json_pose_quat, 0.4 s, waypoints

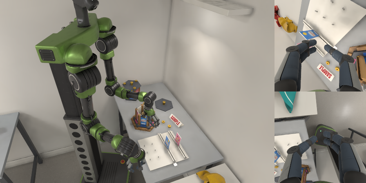R 342 -369 1057, -10 -4 -99, -90 -42 11, 16, tips 0 -17 145, 12 16 146, -12 16 147. L 452 13 1012, 43 -39 -82, -64 51 -58, 20, tips 0 19 145, 12 -18 147, -12 -18 147. Base. Camera 400 -908 2020, -7 80 -60, 100 10 1
{"right": {"position": [0.342, -0.369, 1.057], "rotation": [0.045, 0.842, -0.536, -0.032], "gripper": 0.016, "thumb": [0.000, -0.017, 0.145], "index": [0.012, 0.016, 0.146], "middle": [-0.012, 0.016, 0.147]}, "left": {"position": [0.452, 0.013, 1.012], "rotation": [0.114, -0.406, 0.862, -0.281], "gripper": 0.020, "thumb": [0.000, 0.019, 0.145], "index": [0.012, -0.018, 0.147], "middle": [-0.012, -0.018, 0.147]}, "base": [0.000, 0.000, 0.000]}

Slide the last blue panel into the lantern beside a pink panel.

{"right": {"position": [0.342, -0.369, 1.056]}, "left": {"position": [0.498, -0.038, 1.004], "rotation": [0.137, -0.668, 0.699, -0.216], "index": [0.012, -0.018, 0.146]}, "base": [0.000, 0.000, -0.001]}
